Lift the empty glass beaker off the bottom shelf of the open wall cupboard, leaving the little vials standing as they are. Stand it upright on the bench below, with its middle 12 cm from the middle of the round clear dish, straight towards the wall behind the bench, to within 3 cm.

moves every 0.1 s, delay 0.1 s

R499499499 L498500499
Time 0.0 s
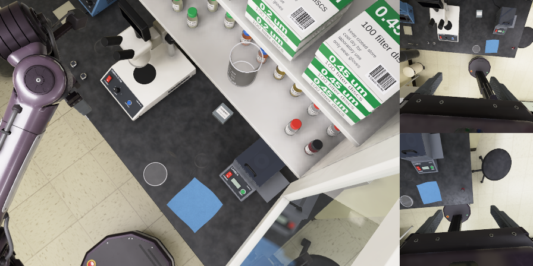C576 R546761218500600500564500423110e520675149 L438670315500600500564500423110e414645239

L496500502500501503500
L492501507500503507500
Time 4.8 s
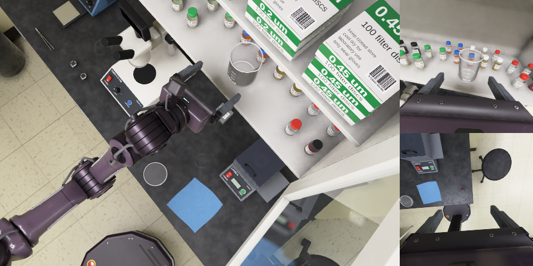C576 R546761218500600500564500423110e520675149 L513689327564539566573496431102e431744279

L502502498499500504500
L500501499499500502500
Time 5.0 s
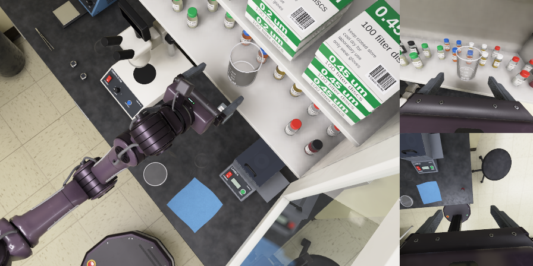C576 R546761218500600500564500423110e520675149 L515690326562544565572500431102e432742278

hold
hold
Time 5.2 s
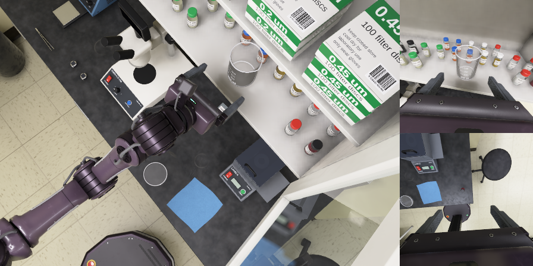C576 R546761218500600500564500423110e520675149 L515691326561546564572500431102e433741278

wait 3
L497498499
hold
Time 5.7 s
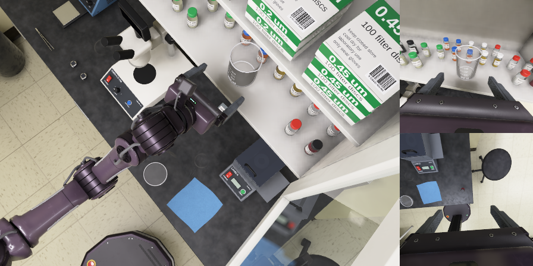C576 R546761218500600500564500423110e520675149 L515691326561546564572500431102e433741278

hold
L498499500
L503500505
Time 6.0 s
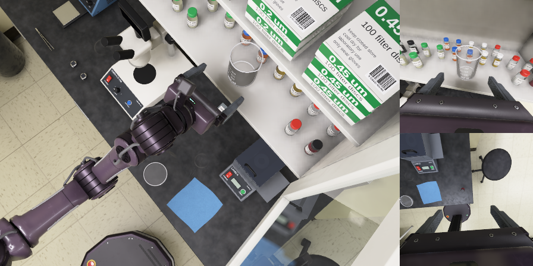C576 R546761218500600500564500423110e520675149 L515690326561546564572500431102e433741278

L509500510
L515501515
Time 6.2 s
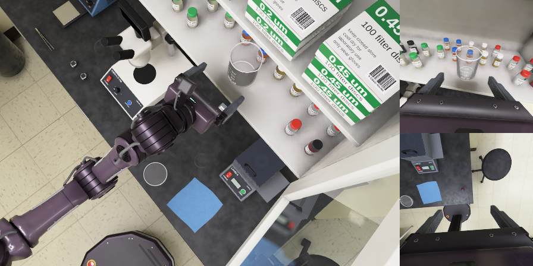C576 R546761218500600500564500423110e520675149 L516690327561546564572500431102e433740278

L519502520
L521503522
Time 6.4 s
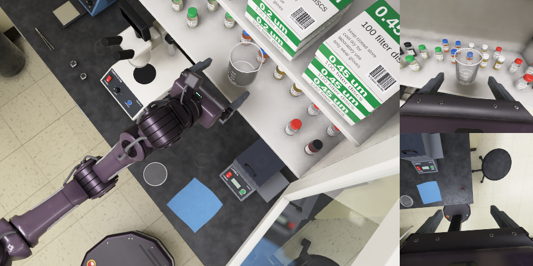C576 R546761218500600500564500423110e520675149 L519691330561546564572500431102e434738279

L521504522
L517504519
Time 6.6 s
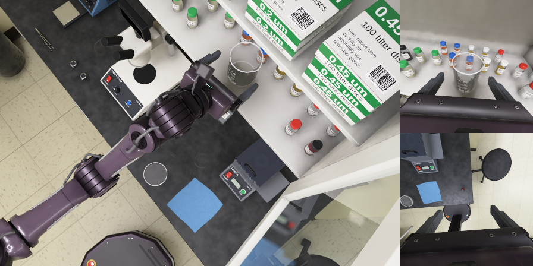C576 R546761218500600500564500423110e520675149 L523691334561546564572500431102e435735279

L512504515
L508503511
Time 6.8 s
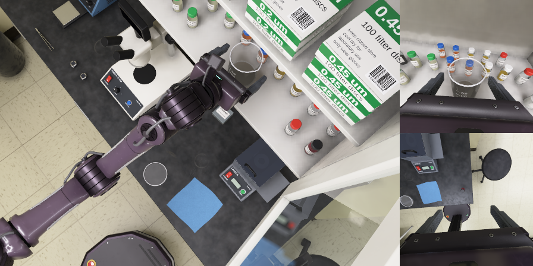C576 R546761218500600500564500423110e520675149 L529693340561546564572500431102e436732279

L505501507
L502500503
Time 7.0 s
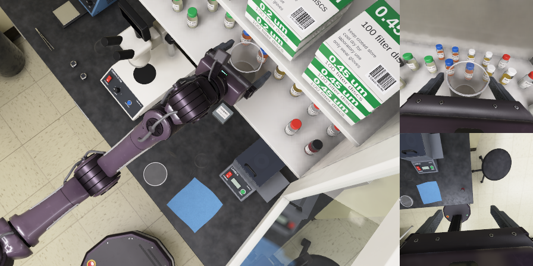C576 R546761218500600500564500423110e520675148 L531694342561546564572500431102e437730279

hold
hold
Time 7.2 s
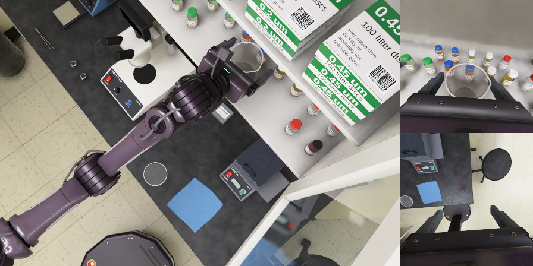C576 R546761218500600500564500423110e520675148 L532694344561546564572500431102e437729279

hold
L498499499500500499466
hold
